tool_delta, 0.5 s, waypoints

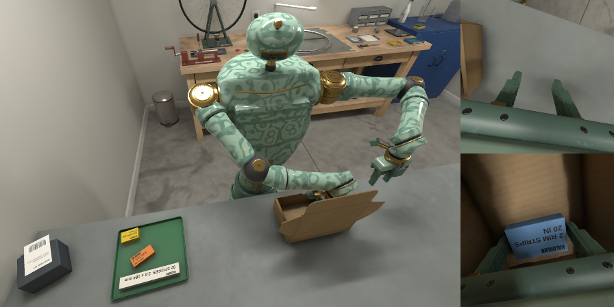R 356 804 433, -2 100 0, -18 -1 98, 92. L 556 683 506, 4 100 0, 98 -4 22, 51. Base. Camera 824, -2 72 70, 100 3 0

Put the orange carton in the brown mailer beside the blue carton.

R526507417500499500498 L500500500 B500500500
